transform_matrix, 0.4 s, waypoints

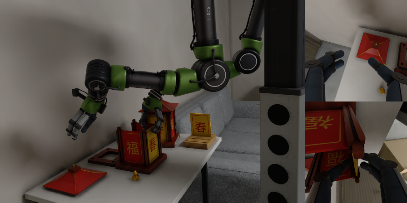R 389 199 964, -33 39 -86, -88 -45 13, 16, tips 0 -17 146, 12 16 147, -12 16 147. L 371 523 1047, 43 39 -82, 56 -82 -10, 51, tips 0 35 146, 12 -34 146, -12 -34 147. Base. Camera -460 856 1299, 77 -61 -19, -64 -77 -8
right matrix: 0.334 -0.884 -0.327 0.389 -0.802 -0.449 0.394 0.199 -0.495 0.131 -0.859 0.964; gripper: 0.016; thumb: 0.000 -0.017 0.146; index: 0.012 0.016 0.147; middle: -0.012 0.016 0.147
left matrix: 0.709 0.563 0.426 0.371 0.420 -0.821 0.386 0.523 0.567 -0.095 -0.818 1.047; gripper: 0.051; thumb: 0.000 0.035 0.146; index: 0.012 -0.034 0.146; middle: -0.012 -0.034 0.147
base: 0.000 0.000 0.000

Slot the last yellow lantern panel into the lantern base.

right matrix: 0.342 -0.880 -0.331 0.390 -0.802 -0.457 0.385 0.185 -0.489 0.134 -0.862 1.004; gripper: 0.014; thumb: 0.000 -0.016 0.146; index: 0.012 0.015 0.147; middle: -0.012 0.015 0.147
left matrix: 0.709 0.563 0.425 0.372 0.420 -0.821 0.387 0.523 0.567 -0.096 -0.818 1.047; gripper: 0.052; index: 0.012 -0.034 0.147
